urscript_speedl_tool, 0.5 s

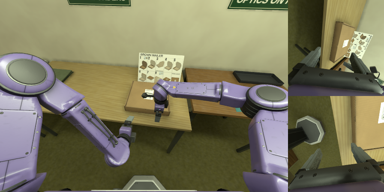R 84 561 361, -1 100 0, 13 0 99, 94. L -74 552 267, 11 59 80, 8 -80 59, 94. Base. Head 0 48. Camera 741, 0 74 67, 100 0 0

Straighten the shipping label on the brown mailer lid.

speedl(in_tool([0.000, 0.000, 0.000, 0.00, 0.00, 0.00]), a=5) # right
rq_move(1) # right
speedl(in_tool([0.000, 0.000, 0.000, 0.00, 0.00, 0.00]), a=5) # left
rq_move(0) # left
set_base([0.001, 0.000, 0.000])
set_head([0.00, 0.00])
